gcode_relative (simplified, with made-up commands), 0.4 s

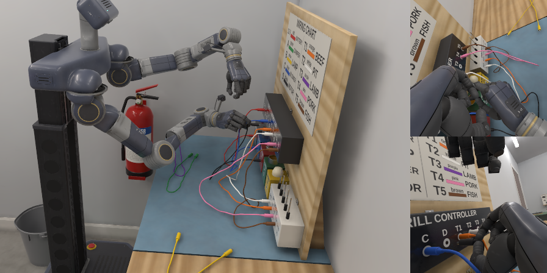R 640 -33 241, 91 -32 -25, -7 -74 67, 0, tips 17 37 107, 19 53 109, 7 45 63, -10 42 56, -22 42 51. L 564 16 331, -1 3 -100, -39 92 3, 10, tips 18 -29 107, 17 -65 108, 6 -43 74, -10 -40 66, -22 -39 59. Base. Camera 465 -1362 786, 0 91 -41, 100 3 7

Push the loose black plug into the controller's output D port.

T1 G91 G1 X16.9 Y0.4 Z0.2 A-0.9 B-0.1 C-0.5 S0.0
T2 G91 G1 X0.0 Y0.0 Z0.0 A0.0 B0.0 C0.0 S10.1
